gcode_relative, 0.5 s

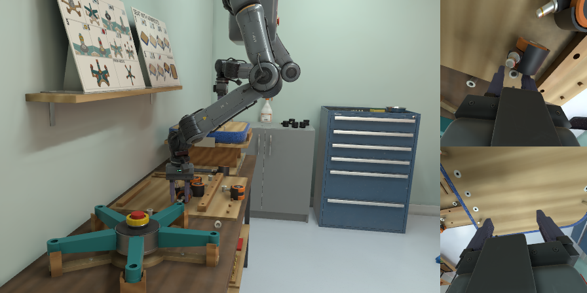R 170 -330 312, 0 0 -100, 0 -100 0, 94. L 216 347 44, 0 0 -100, -97 -26 0, 38. Base. Camera -98 1544 474, 14 -97 -19, -99 -15 3

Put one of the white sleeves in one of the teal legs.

T2 G91 G1 X0.0 Y-0.5 Z-2.2 A0.0 B0.0 C0.0 S0.4
